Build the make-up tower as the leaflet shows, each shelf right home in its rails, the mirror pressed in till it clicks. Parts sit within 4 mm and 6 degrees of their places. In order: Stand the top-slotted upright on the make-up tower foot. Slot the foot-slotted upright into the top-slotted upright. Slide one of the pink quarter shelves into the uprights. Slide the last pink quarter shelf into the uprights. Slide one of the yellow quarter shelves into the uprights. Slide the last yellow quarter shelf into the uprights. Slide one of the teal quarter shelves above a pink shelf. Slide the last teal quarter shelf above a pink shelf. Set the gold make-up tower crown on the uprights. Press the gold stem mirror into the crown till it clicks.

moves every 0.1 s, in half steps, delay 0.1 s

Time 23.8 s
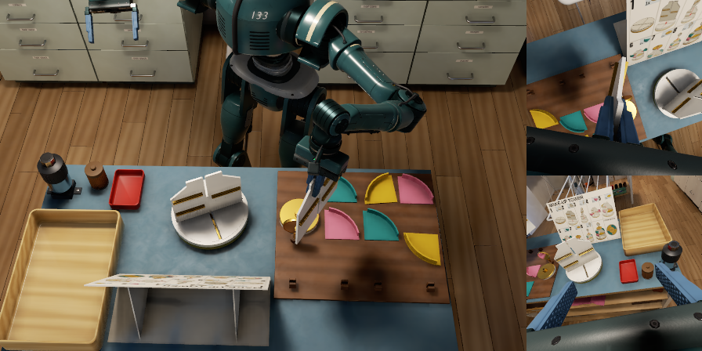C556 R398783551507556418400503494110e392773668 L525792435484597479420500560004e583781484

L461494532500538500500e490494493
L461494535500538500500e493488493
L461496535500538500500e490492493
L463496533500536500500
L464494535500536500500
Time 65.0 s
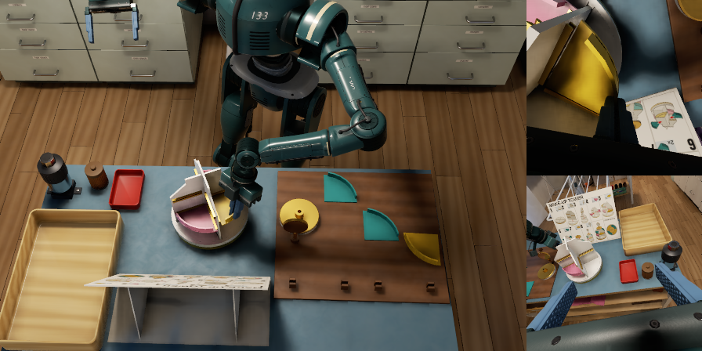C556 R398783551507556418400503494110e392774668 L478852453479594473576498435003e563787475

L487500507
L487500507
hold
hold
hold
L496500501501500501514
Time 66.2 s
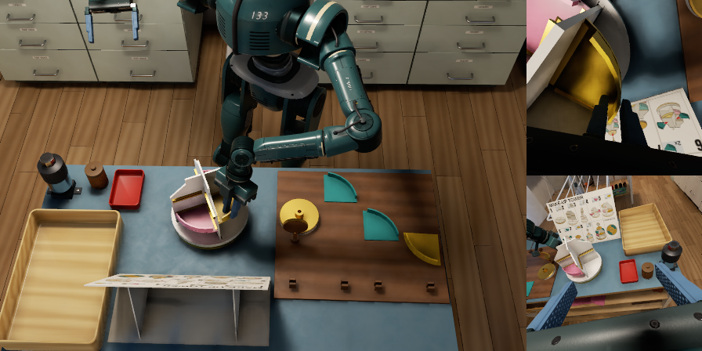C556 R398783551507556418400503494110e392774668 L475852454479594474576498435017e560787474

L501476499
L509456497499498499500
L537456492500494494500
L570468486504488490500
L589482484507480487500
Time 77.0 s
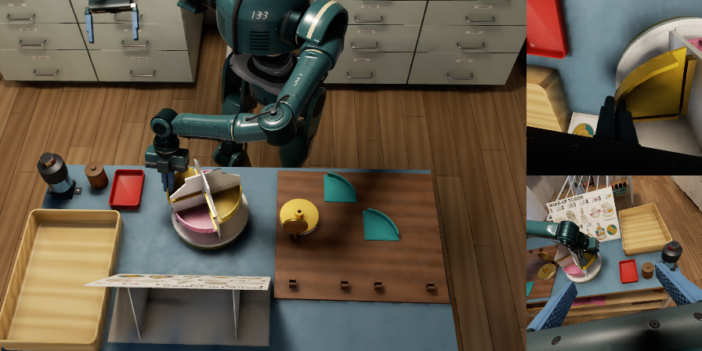C556 R398783551507556418400503494110e392773668 L432852474493594466599503488003e509786479

L516500493
L509500495
hold
hold
L503502500500500500514
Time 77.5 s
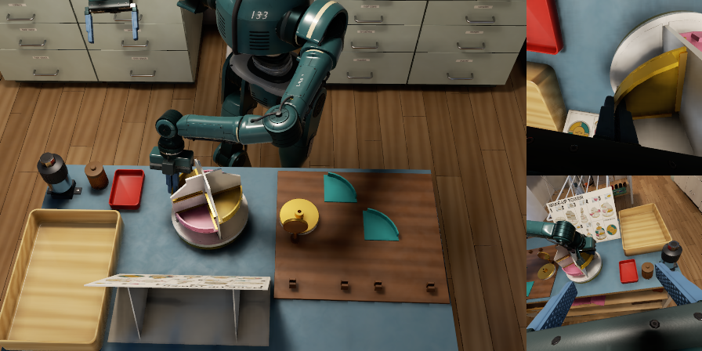C556 R398783551507556418400503494110e392773668 L435852473493594466599503488003e511786478

hold
hold
hold
hold
hold
hold
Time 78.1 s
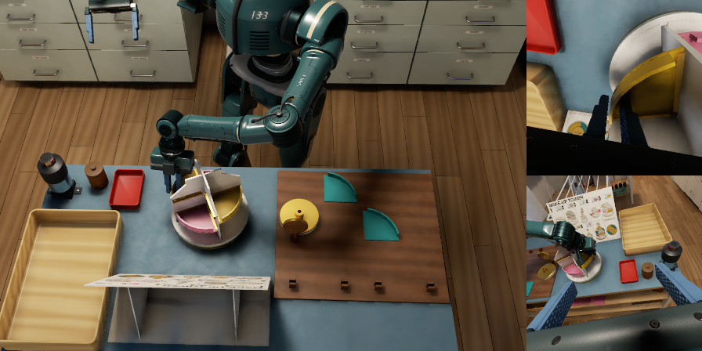C556 R398783551507556418400503494110e392773668 L435853473493594466599503488017e511786478

L500474500
L500444503503500500500
L501420513508496506500
L507408524514492512513
L515410536521488516500
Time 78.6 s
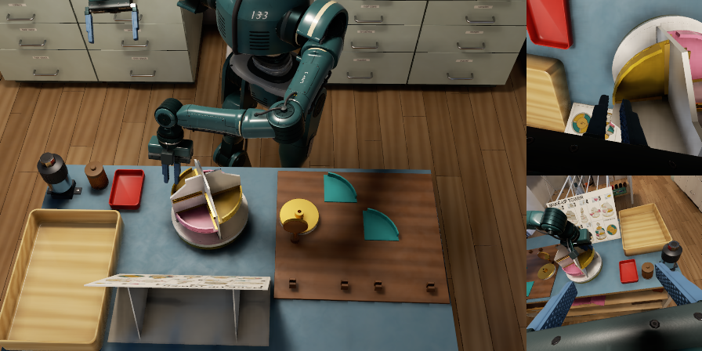C556 R398783551507556418400503494110e392773668 L435839475491595470599507490017e512781477

L523420544525482520500
L539442546525478520500
L554460548525478518500
L567482541527478516500
L576500530528478515500
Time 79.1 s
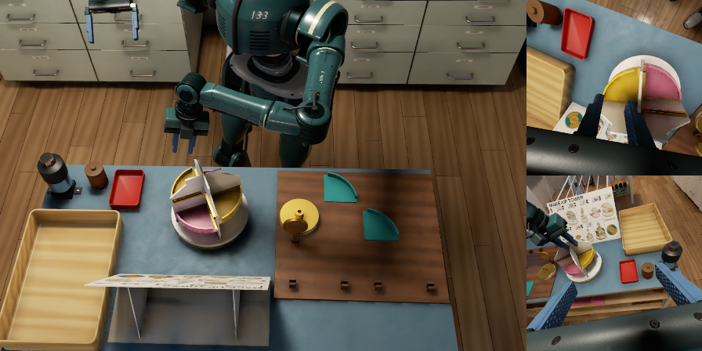C556 R398783551507556417400503494110e392773668 L448821488475596491595526514030e533778472

L579514521528478515500
L579522516528478512500
L579528513529478511500
L579532510529478511500
L589536506525474506500
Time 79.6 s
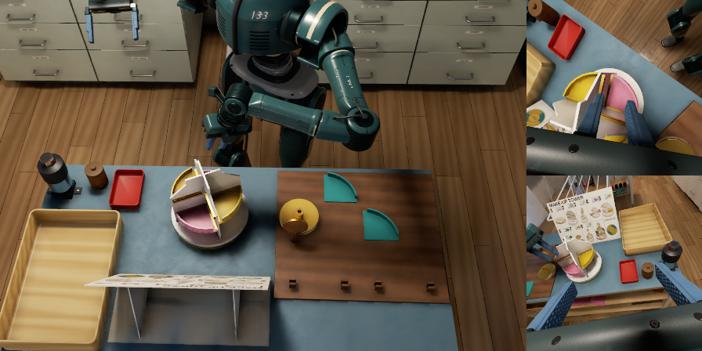C556 R398783551507556417400503494110e392773668 L470827492463592509586530542030e563786475

L595540503518472502500
L599544505514470497500
L599544505514470495500
L598544504514470495500
L599546505514470495500
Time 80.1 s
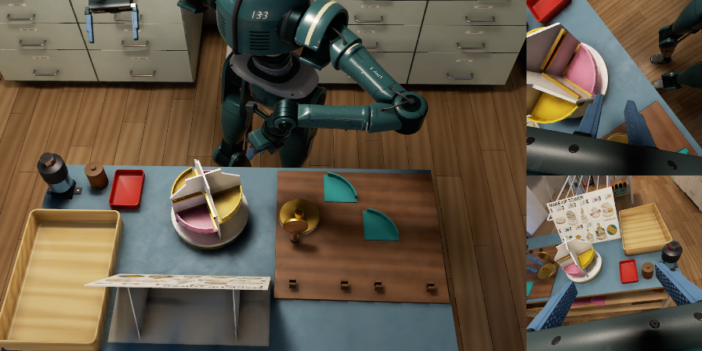C556 R398783551507556418400503494110e392773668 L497839493461591512570521568030e593785492

L599544508513470496500
L600544509513470496500
L600544512514470495500
L597542512513470496500e545458584
L599542513513470496500e535462583
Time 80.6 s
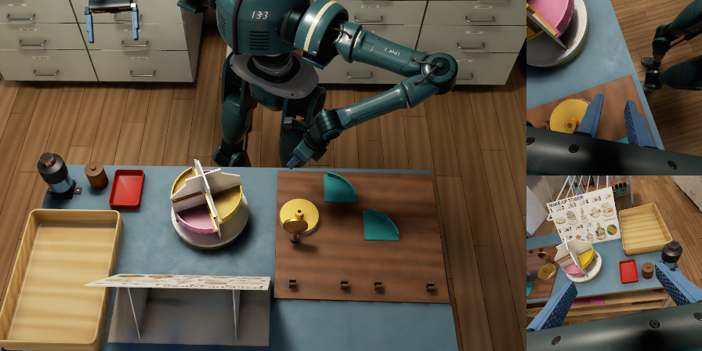C556 R398783551507556418400503494110e392773668 L525851496461591512548509587030e611774516

L597540515513472496500
L597540518510478496500
L594538520507484496500
L577532517506490497500
L556522513
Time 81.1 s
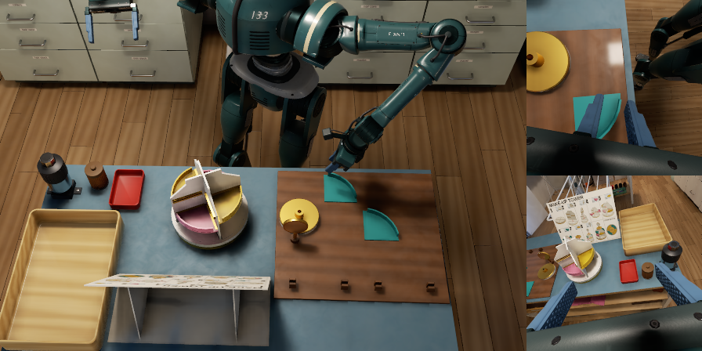C556 R398783551507556418400503494110e392773668 L550862501461591512530500595030e615765533

L531512509501498499500
L508504503
hold
hold
L491526503500500500490
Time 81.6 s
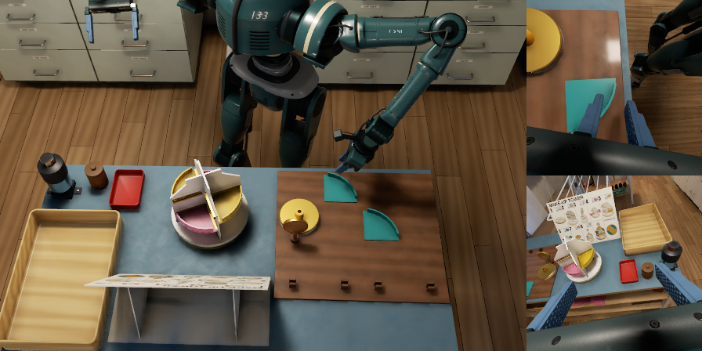C556 R398783551507556418400503494110e392773668 L554863502461591512529500596030e616764534

L481552507
L479560507e493532449
L480552508
L484538507
L490526504
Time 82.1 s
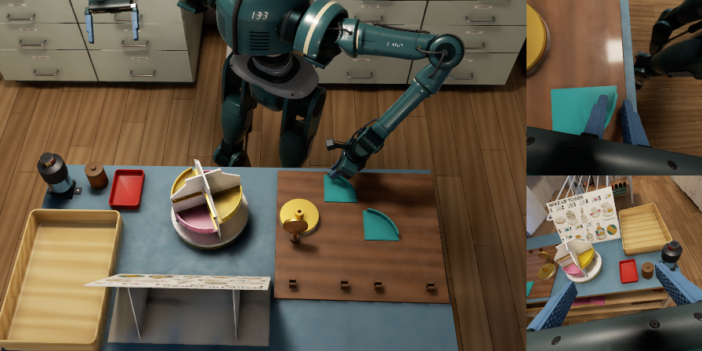C556 R398783551507556418400503494110e392773668 L549877504461591512529500596020e613771522

L494514503
L499504501
hold
L500500500500502500479
hold
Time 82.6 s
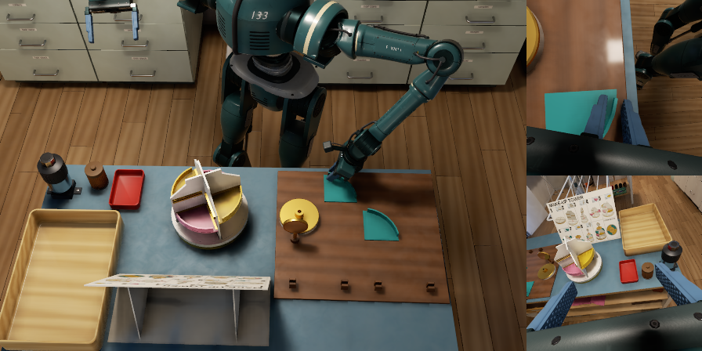C556 R398783551507556418400503494110e392773668 L549879504461591512530500595015e613772520

hold
hold
hold
hold
L497486497
L492470494
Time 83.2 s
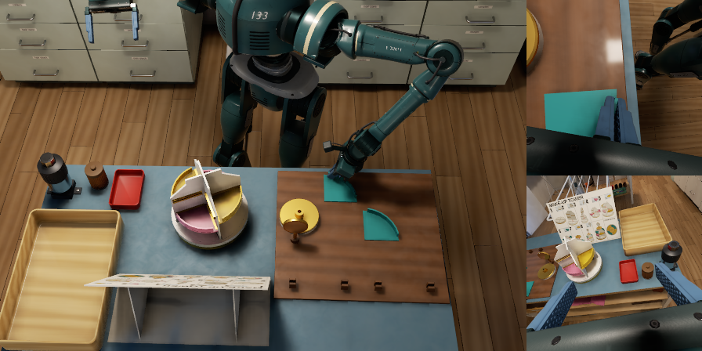C556 R398783551507556418400503494110e392773668 L549878504461591513530500595003e613771521

L471456484499498499500
L447448473500496500500
L431442469500494500500
L424440470500490500500
L421440473501488501500
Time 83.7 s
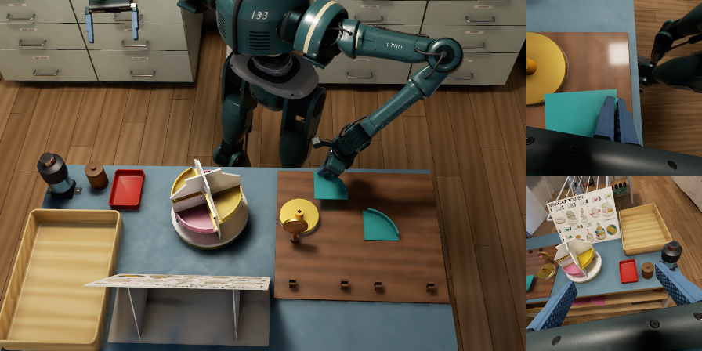C556 R398783551507556418400503494110e392773668 L536865498461592511526500596003e612773518

L420440477501488501500
L417436483500488500500
L418438487500488500500
L418440493500488500500
L417438500501488501500
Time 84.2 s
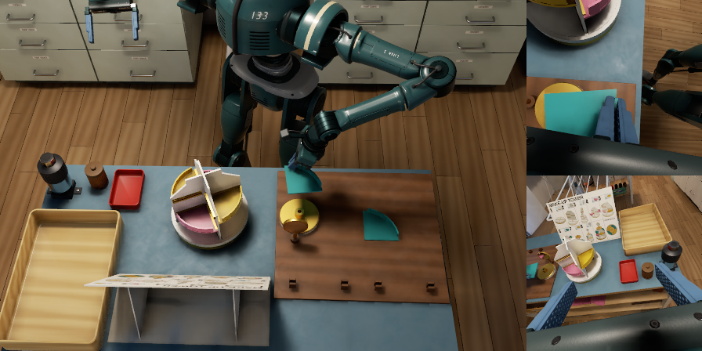C556 R398783551507556418400503494110e392773668 L515849493460591507516499599003e607779508

L418440507501488501500
L418442512500488500500e429514426
L416448522500488500500e417504425
L416454531500488500500e407506429
L417464541500488500500e392508434
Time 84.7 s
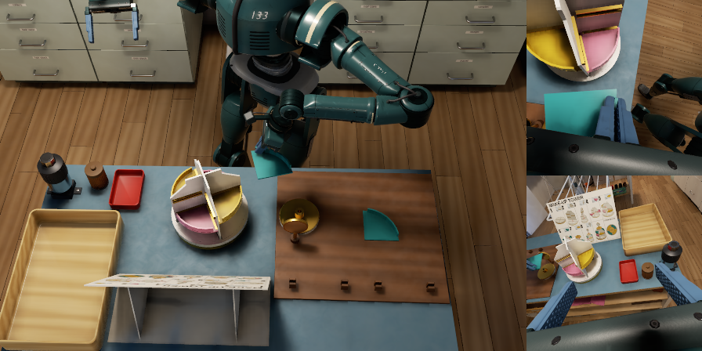C556 R398783551507556418400503494110e392773668 L492833496459591503505498600003e589783488

L416478548500488500500e381502439
L417506546500488500500
L421532537501488501500
L432556516501490501500
L442566495499492501500
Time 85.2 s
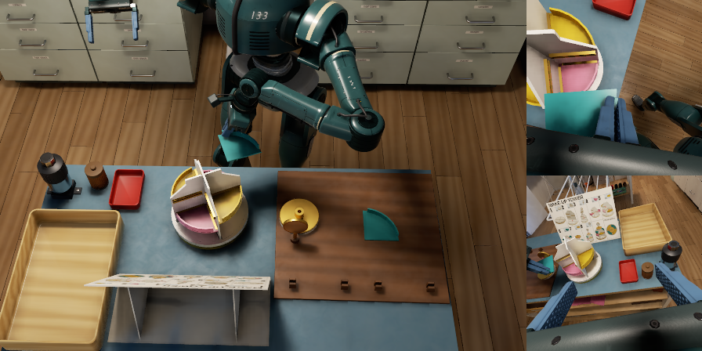C556 R398783551507556418400503494110e392773668 L467832508459591499492498600003e553789473

L458560485
L473546484
L489524488
L499508496
hold
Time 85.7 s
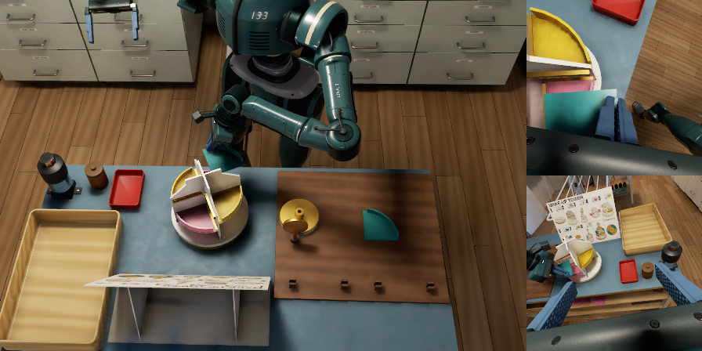C556 R398783551507556418400503494110e392773668 L458844505459591497490499599003e548795473

L500500500
L500500497
L495498483
L489498469
L488500467
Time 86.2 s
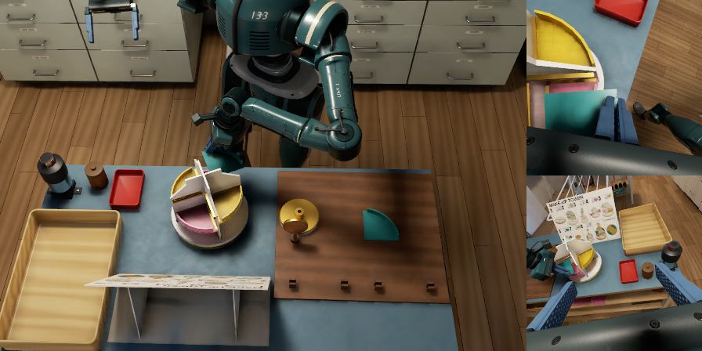C556 R398783551507556418400503494110e392773668 L457844501459591497490499599003e548795473

L492500472500502500500
L493498479
L493500481
L493500484
L493500484
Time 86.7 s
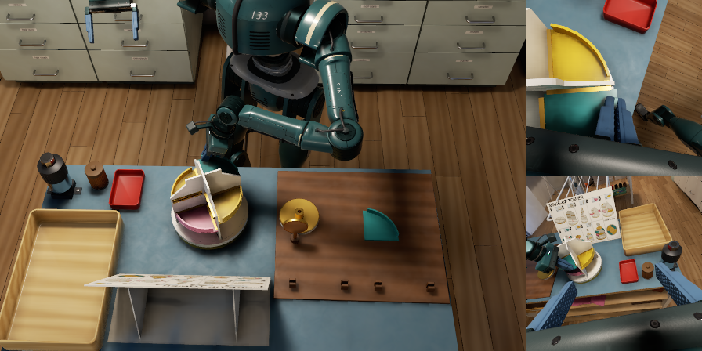C556 R398783551507556418400503494110e392773668 L455844495459591498491498600003e549794473

hold
hold
hold
L499500499500500500514
hold
hold
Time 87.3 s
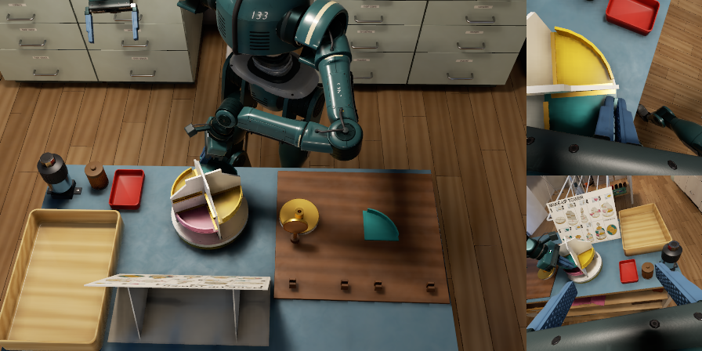C556 R398783551507556418400503494110e392773668 L455844494459591498490498600013e548794473

hold
hold
hold
L501474501e500482497
L507452499499498499500e506468494
L533452491500494494500
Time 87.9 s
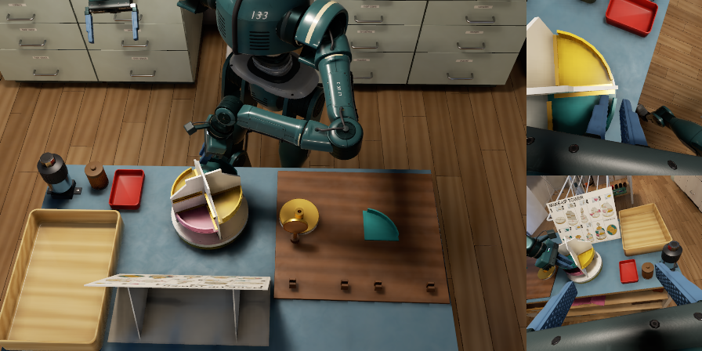C556 R398783551507556417400503494110e392773668 L455839494459591497490499599017e549791473

L560462487500488489500
L574478485500478483500
L575494483502470482513
L570502483502468482500
L567506483502466482500
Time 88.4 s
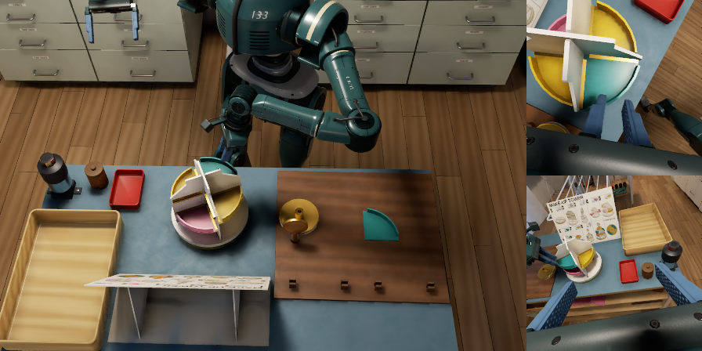C556 R398783551507556418400503494110e392773668 L474834490474596491468500595030e560785474

L564508486502464484500
L564508486499464484500
L564510486497464486500
L564510486497466486500
L564510486496466487500
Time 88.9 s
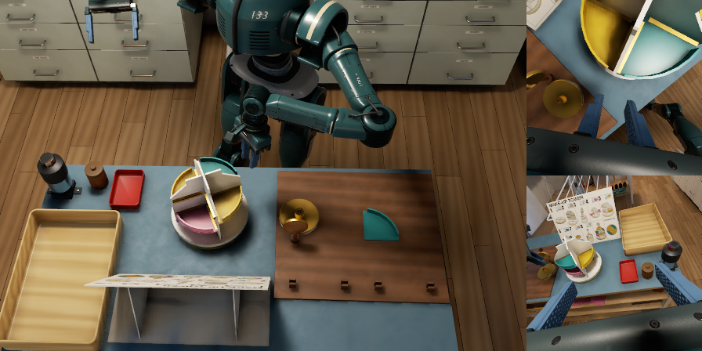C556 R398783551507556418400503494110e392773668 L492836486492598485439507579030e569785477

L563512484495464486500e529490511
L561512486493464487500
L560512484492466489500
L561512486492466489500
L561512486489466488500
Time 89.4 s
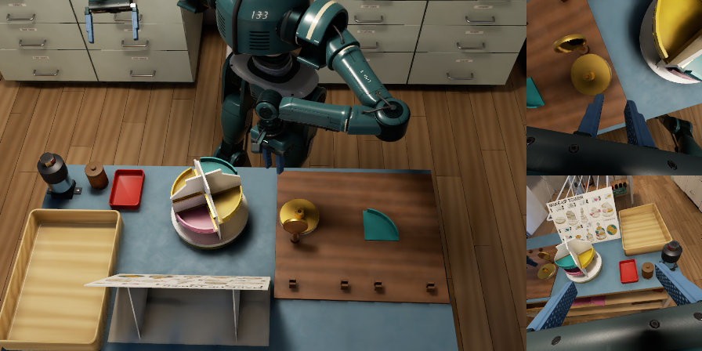C556 R398783551507556418400503494110e392773668 L509839481509597478418520553030e578784481

L561514486487466490500
L560514484487466490500
L560514484487466493500
L561516486487466495500
L563518487489466500500
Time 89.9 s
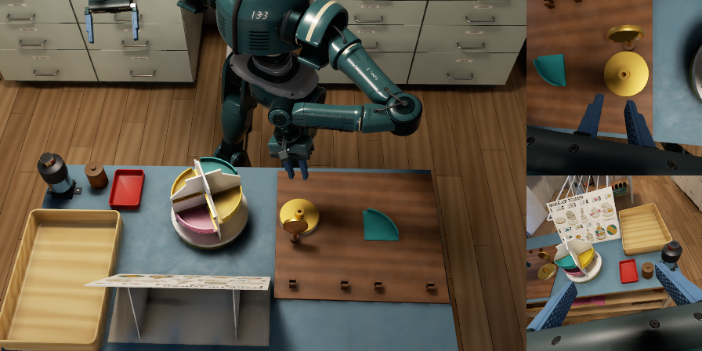C556 R398783551507556418400503494110e392773668 L524843478523593473408530524030e584785485

L561520489489466505500
L561520489489466508500
L560522490490466510500
L557522490490466510500
L560522490490466510500
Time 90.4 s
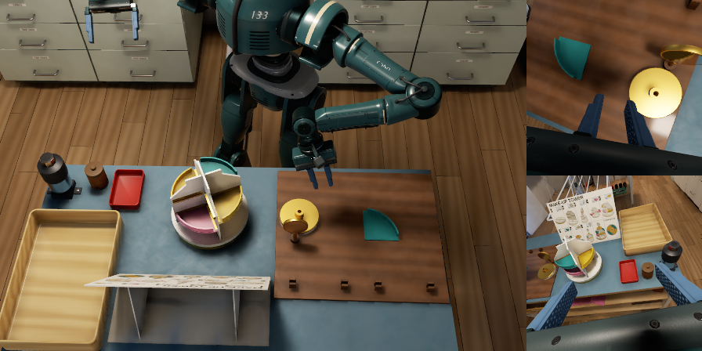C556 R398783551507556418400503494110e392773668 L542849475527592472404525489030e598783496

L558522491491468511500
L560520493491468511500
L560520493490466510500
L560522493490466510500
L560522493490466510500e524490546
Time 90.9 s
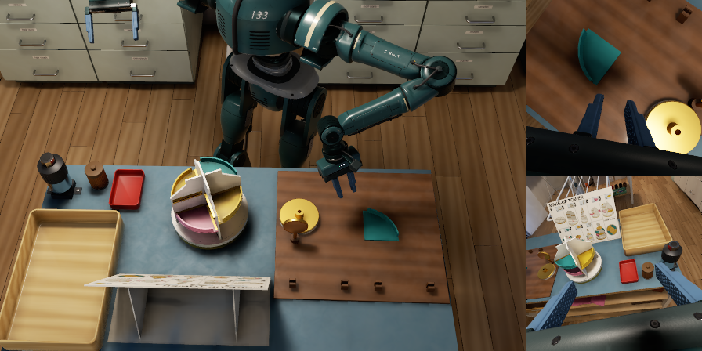C556 R398783551507556418400503494110e392773668 L560855472527592472412512454030e610777513

L562522490490466510500
L572526489491468511500
L582530490493472510500
L575526492494482506500
L555518494497492503500
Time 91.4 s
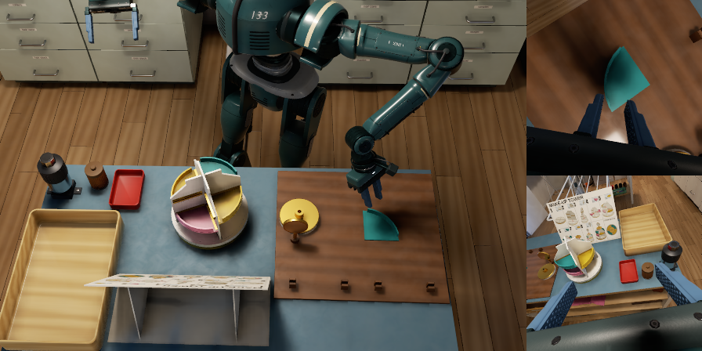C556 R398783551507556418400503494110e392773668 L580863469527592472427501432030e615773525

L530510496
hold
L500500500
hold
L501504499500500500490
L504526493
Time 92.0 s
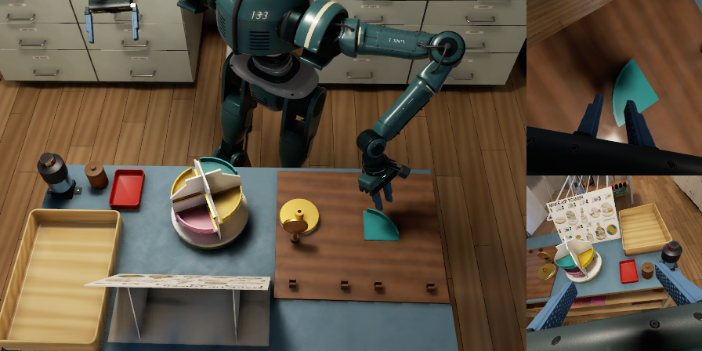C556 R398783551507556418400503494110e392773668 L584864469527592472428500431028e615773527

L509548486
L512554483
L513548485
L512536489
L507526493
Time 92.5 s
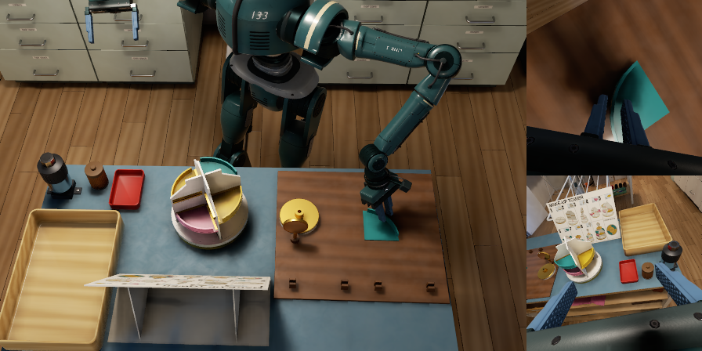C556 R398783551507556418400503494110e392773668 L587877465527592472428500431020e612776518

L503514497
hold
hold
L500500500500498500479
hold
hold
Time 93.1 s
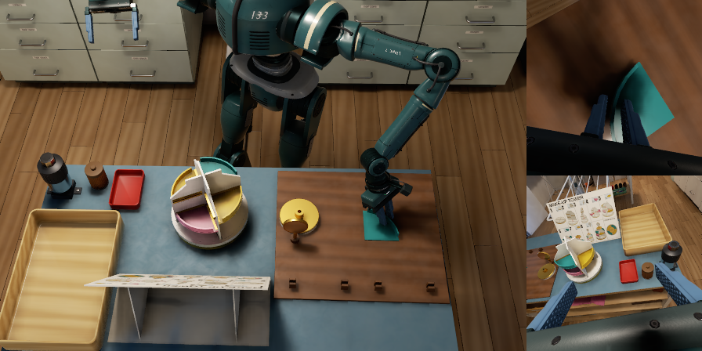C556 R398783551507556418400503494110e392773668 L587878465527592472428500431018e612776517

hold
hold
hold
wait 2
L497484497e505500511
L492466494500502500500e508500520
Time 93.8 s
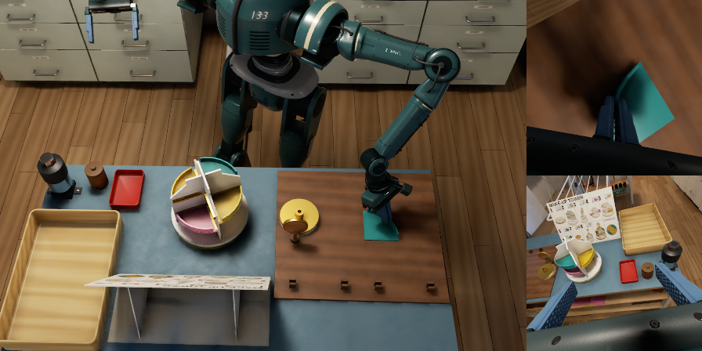C556 R398783551507556418400503494110e392773668 L587878464527592472428500431004e612776517

L472450482500506500500
L448440469500512500500
L434438460499522499500
L432442460499532499500
L436448462500536500500
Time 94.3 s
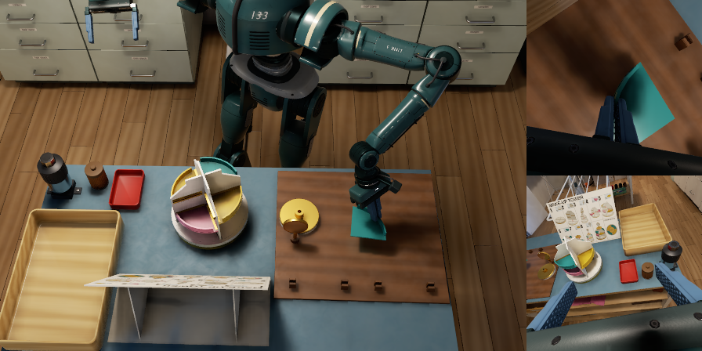C556 R398783551507556418400503494110e392773668 L573861456522592467417500444004e612777517

L443456466500536500500
L444460471499538499500
L445462472499538499500
L443464472500538500500
L443464472500536500500
